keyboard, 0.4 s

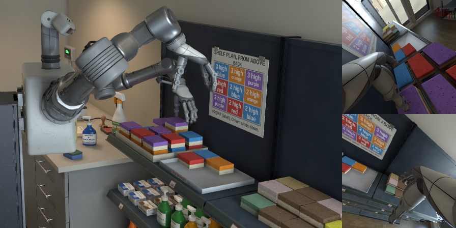R 75 317 1584, 0 100 0, 95 0 30, 104, tips 9 -10 133, 25 112 135, 7 113 135, -11 113 131. L 67 592 2247, 0 100 0, -49 0 87, 104, tips 8 12 132, 25 -115 133, 7 -115 134, -11 -115 130. Base. Camera 733, 1 25 97, 100 -3 0

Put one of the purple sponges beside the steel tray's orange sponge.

R> w1 L> a26 r4 w53 k1 l1
